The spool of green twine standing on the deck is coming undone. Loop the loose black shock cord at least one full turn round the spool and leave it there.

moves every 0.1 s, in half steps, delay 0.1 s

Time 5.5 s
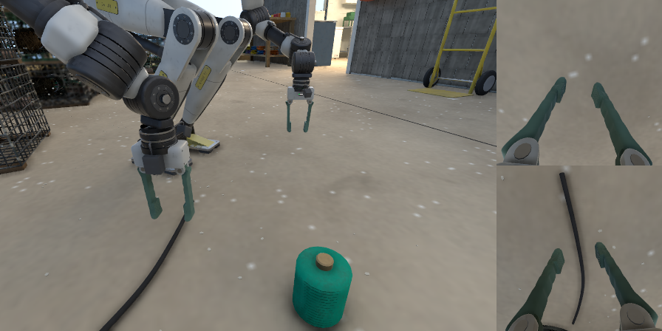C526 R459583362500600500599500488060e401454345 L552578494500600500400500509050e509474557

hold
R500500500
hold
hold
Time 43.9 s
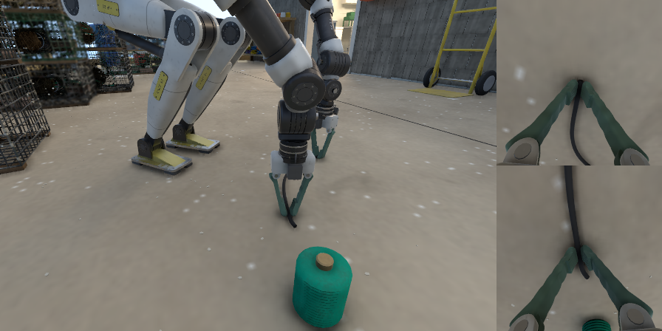C526 R527598383500600500600500501008e484461363 L571598471500600500560500420007e562454508

hold
hold
hold
hold
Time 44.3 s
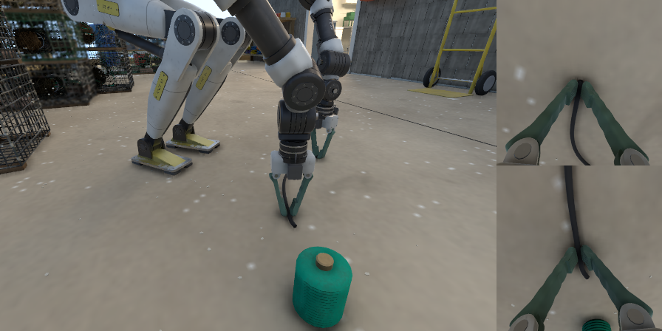C526 R527598383500600500600500501008e484461363 L571598471500600500560500420007e562454508

hold
hold
hold
hold
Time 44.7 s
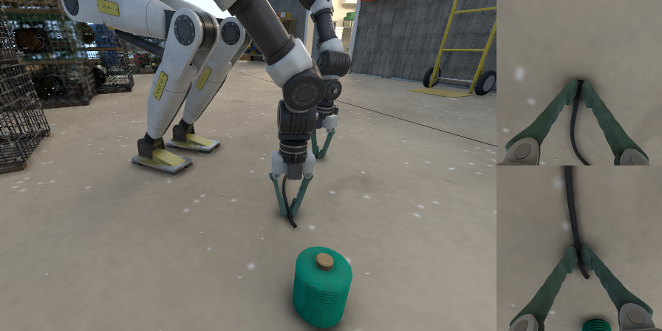C526 R527598383500600500600500501008e484461363 L571598471500600500560500420007e562454508

hold
hold
hold
hold
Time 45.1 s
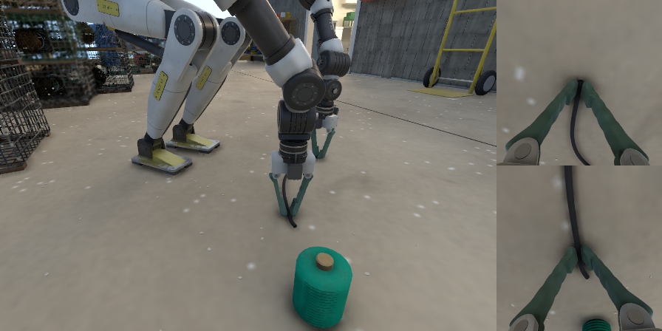C526 R527598383500600500600500501008e484461363 L571598471500600500560500420008e562454508

hold
hold
hold
hold
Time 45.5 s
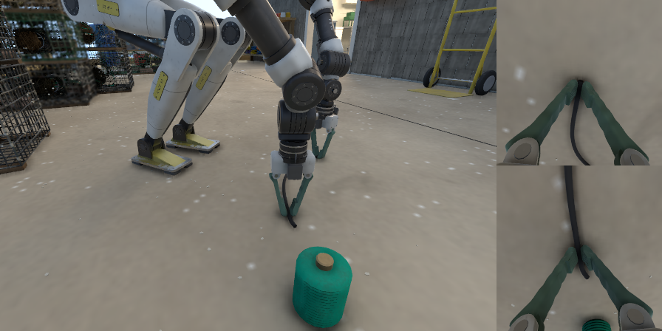C526 R527598383500600500600500501008e484461363 L571598471500600500560500420008e562454508

hold
hold
hold
hold
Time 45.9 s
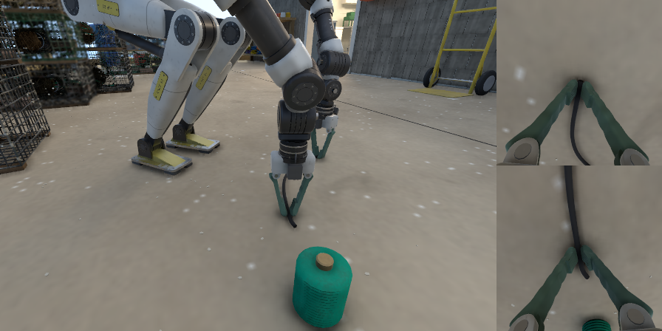C526 R527598383500600500600500501008e484461363 L571598471500600500560500420008e562454508

hold
hold
hold
hold
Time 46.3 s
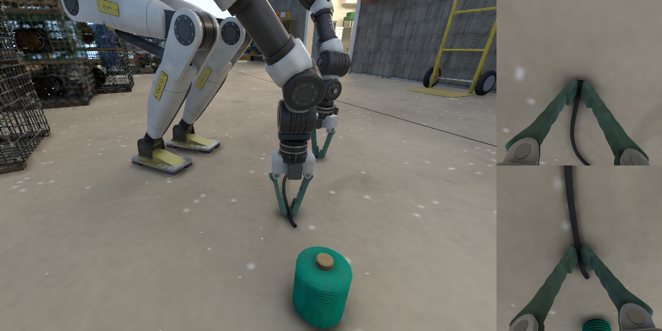C526 R527598383500600500600500501008e484461363 L571598471500600500560500420008e562454507

hold
hold
hold
hold
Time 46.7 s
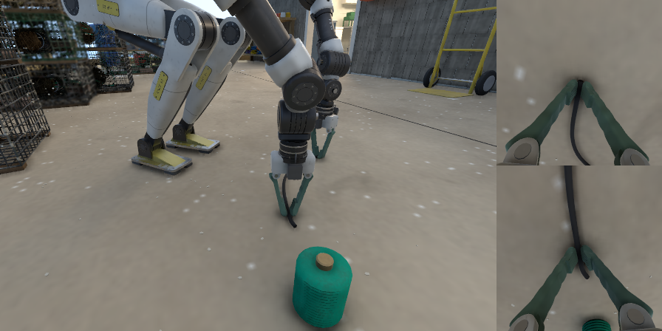C526 R527598383500600500600500501008e484461363 L571598471500600500560500420008e562454507

hold
hold
hold
hold
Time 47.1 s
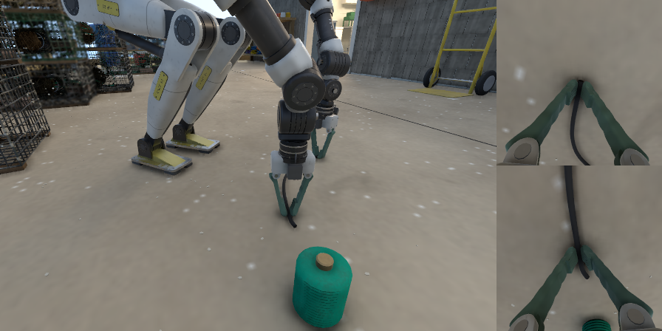C526 R527598383500600500600500501008e484461363 L571598471500600500560500420008e562454507

hold
hold
hold
hold
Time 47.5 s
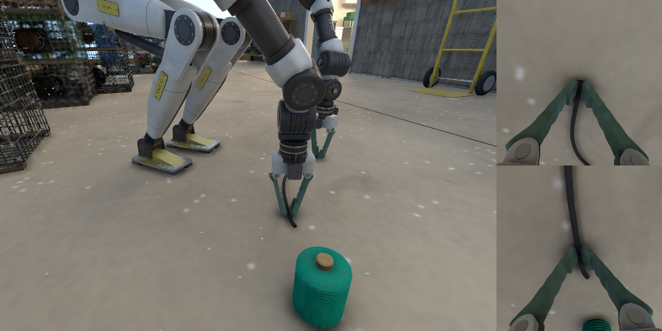C526 R527598383500600500600500501008e484461363 L571598471500600500560500420008e562454508

hold
hold
hold
hold
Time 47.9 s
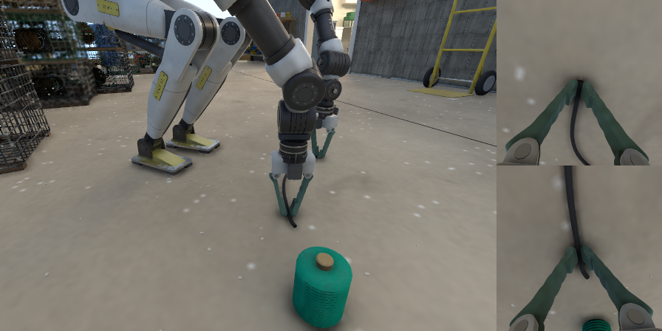C526 R527598383500600500600500501008e484461363 L571598471500600500560500420008e562454507

hold
hold
hold
hold
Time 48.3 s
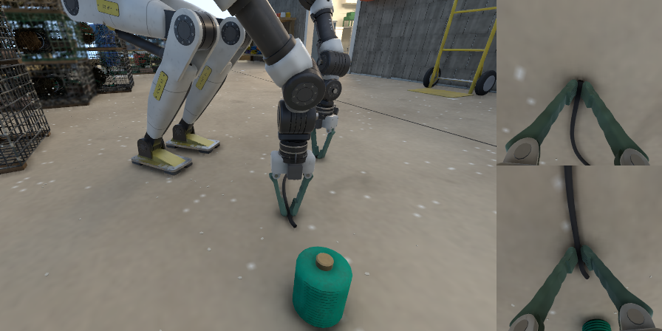C526 R527598383500600500600500501008e484461363 L571598471500600500560500420008e562454507

hold
hold
hold
hold
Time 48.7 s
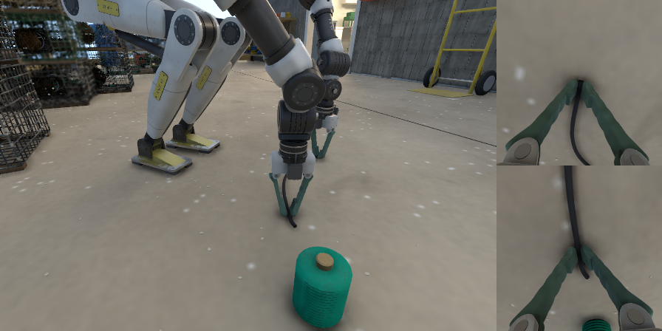C526 R527598383500600500600500501008e484461363 L571598471500600500560500420008e562454507

hold
hold
hold
hold
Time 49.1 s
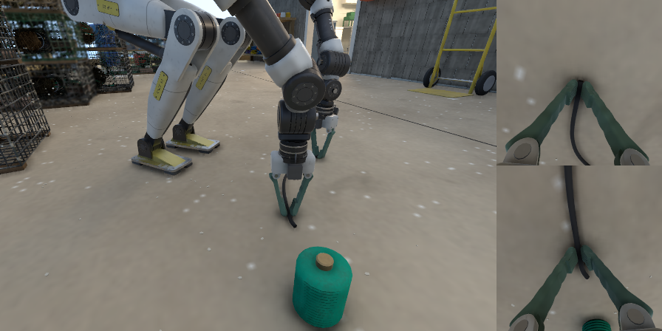C526 R527598383500600500600500501008e484461363 L571598471500600500560500420008e562454507

hold
hold
hold
hold
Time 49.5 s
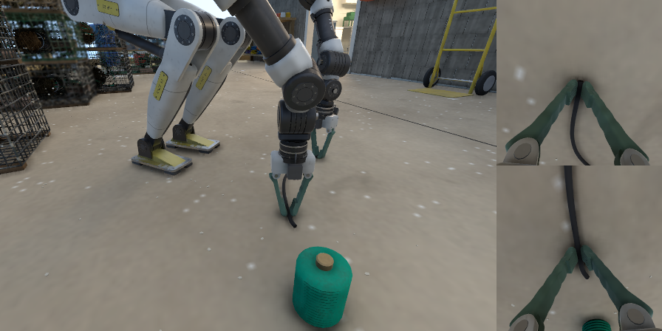C526 R527598383500600500600500501008e484461363 L571598471500600500560500420008e562454507

hold
hold
hold
hold
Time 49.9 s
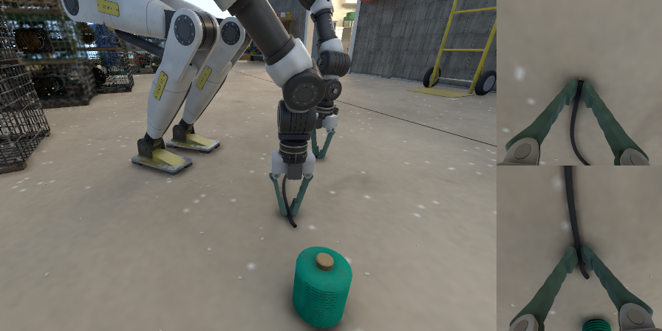C526 R527598383500600500600500501008e484461363 L571598471500600500560500420008e562454508

hold
hold
R492500505500506500500 L491500511500496500500
R482500510500514500500 L479500522500490500500
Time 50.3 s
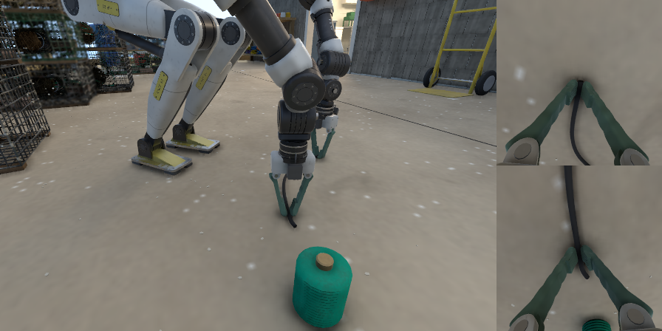C526 R527598383500600500600500501008e484461363 L571598471500600500560500420008e562454508

R466500519500526500500e474506481 L459500538500480500500
R455498528500538500500 L441500550500470500500
R448498533500548500500 L432498558500458500500
R448498533500552500500 L427498558499446502500
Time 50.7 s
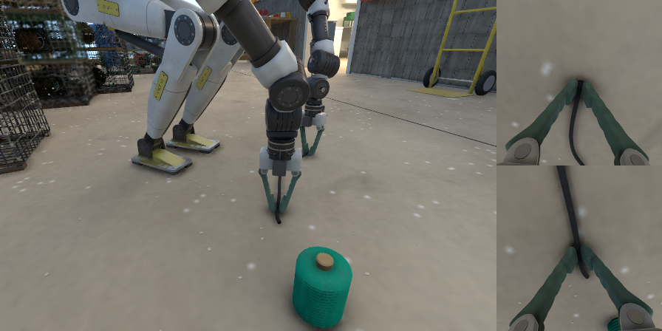C526 R519597387500600500598500479008e479462359 L561598480501600500574500432008e564455517

R457498529500556500500 L434498548497434501500
R472496525500558500500 L442498534500424500500
R488496518500552500500 L457496511500418500500
R501496510500544500500 L467494488500418500500
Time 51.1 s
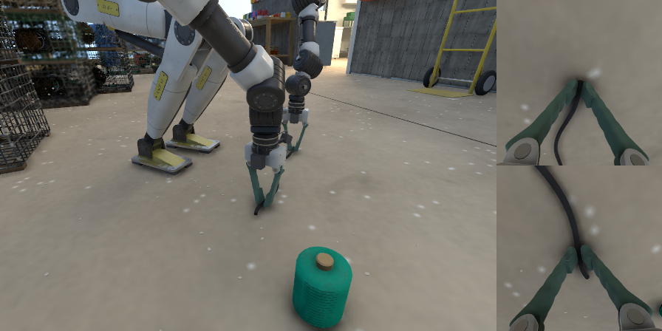C526 R512597393500600500583500445008e468467358 L548597489500600500595500470008e561458533

R509496508500538500500 L470496473500416500500
R512494508501534498500 L461496458500414500500
R514494511501530498500e501504510 L439498439500412500500
R518494516500528500500 L419498422498412499500
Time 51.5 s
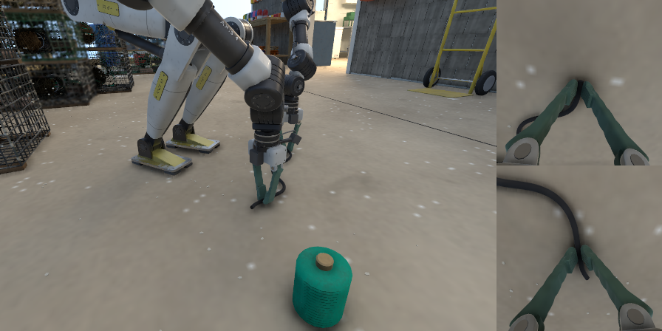C526 R513596395500600500561500421008e464469360 L539596482500600500592500540008e552464537

R523494520500524500500 L407498412499412497500
R523496520500522500500 L411498414501410498500
R525496516500520500500 L430498428500408500500
R522496517500516500500 L454500449498408499500
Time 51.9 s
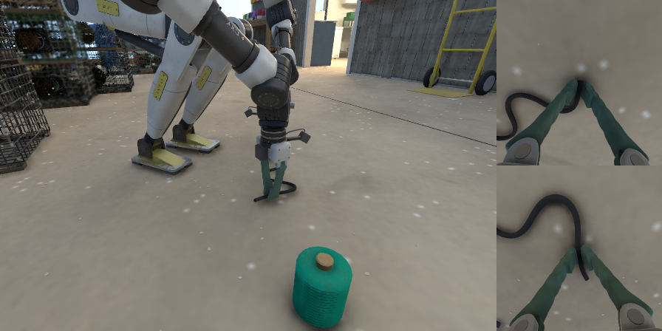C526 R518595399500600500546500411008e466470364 L521596464500600501547500588008e535474530

R524496515502512501500 L478500467499408497500
R525496514503512502500 L494500477502406497500
R527498510503510502500 L503500481504406498500
R527498510506510502500 L506500480505408496500
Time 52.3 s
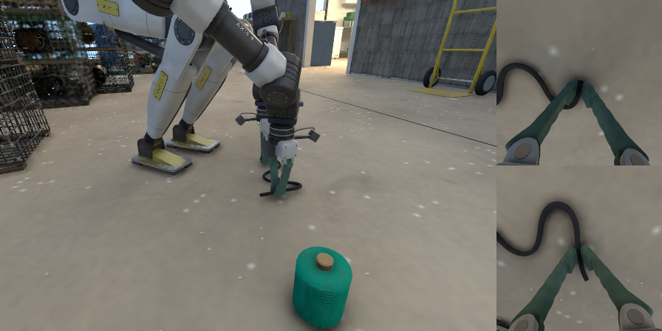C526 R523594402499600502536502407008e469470369 L517596458500600502479498598008e520478528

R528498508508508503500 L512500482507408497500
R527498510511508502500 L514500483507408497500
R527498510511506502500 L515500484507408500500
R524498511509506504500 L514498485507408500500
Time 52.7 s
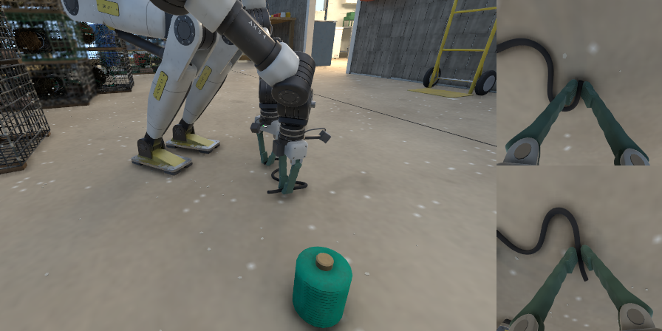C526 R529594404498600508530509405008e474469372 L519596454498600506421495561008e509480522

R523498512509506504500 L517498485507406500500
R520498513511506502500 L516500486506408502500
R519496515509506501500 L516500489506410502500
R517496518508506503500 L517500492506410502500e486496477
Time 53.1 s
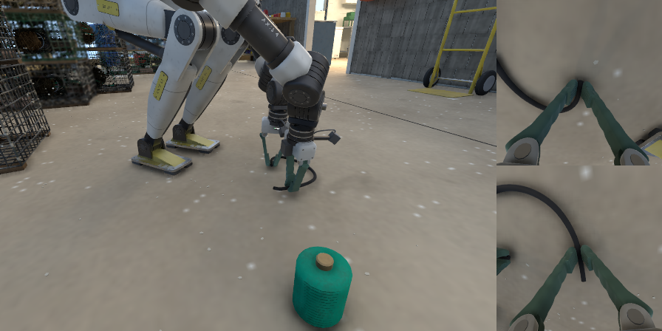C526 R534593407496599516526516405008e480468377 L523595451491599507400491496008e501479514

R515498521508504503500 L516500494503410502500e493498486
R515498524508504503500 L519498493503412502500e492498490
R515496524506504502500 L516498494503414502500e488498492
R515496524506504502500 L519496493503412502500e489500495
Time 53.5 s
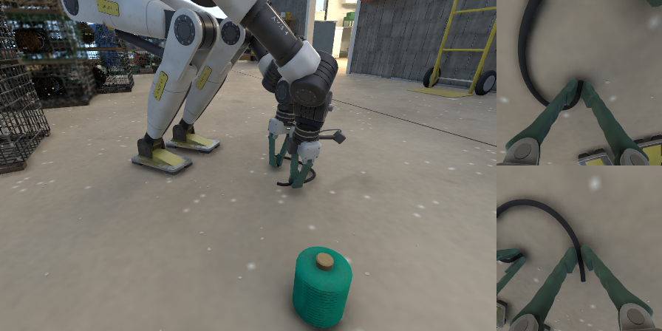C526 R537592411495598522522522405008e486466381 L526595449485599503425491435008e499478510

R514496526508504503500 L519496493501412503500e490500501
R515496524508504503500 L519496493500412504500e489500502
R518494521507504500500 L519498493500412504500e488500504
R514496519507504500500e532480528 L522498492500412504500e491502506
